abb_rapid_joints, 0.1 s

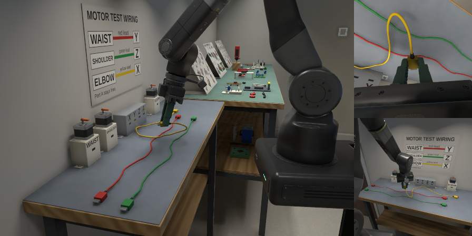R joints 13 30 107 18 30 -48, 460 -119 86, 25 10 -96, -35 94 0, 19. Torso joints 488. Camera 332 744 362, 10 -95 -29, -99 -10 -1
MoveAbsJ [12.7,30.4,107.3,17.7,30.2,-47.5], vmax, fine, tool0;
g_MoveTo 19.0;
Set_torso [488.2];

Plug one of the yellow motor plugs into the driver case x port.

MoveAbsJ [17.5,34.2,103.5,16.3,29.6,-42.8], vmax, fine, tool0;
g_MoveTo 0.2;
